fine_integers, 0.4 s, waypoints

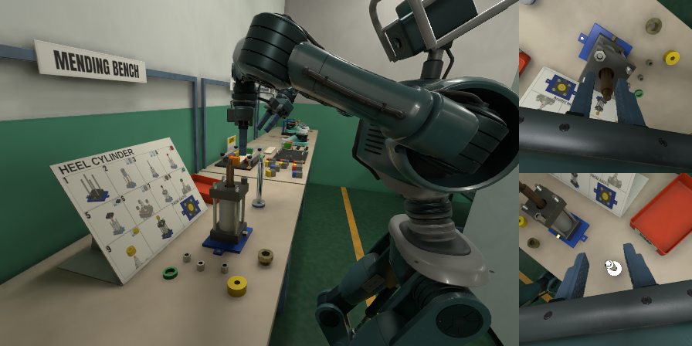R 459 -233 316, 45 45 -77, 71 -70 0, 46. L 461 10 279, 0 1 -100, -29 96 2, 27. Base. Camera 255 674 430, 22 -93 -30, -97 -24 5
45878,-23276,31635,-25258,-10525,-9098,4578,46061,1013,27919,4621,-31060,-238,2704,0,0,0

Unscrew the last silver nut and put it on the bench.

45876,-23281,31637,-25255,-10522,-9100,4578,45669,-317,20066,-154,-31390,-151,2704,-9,3,0
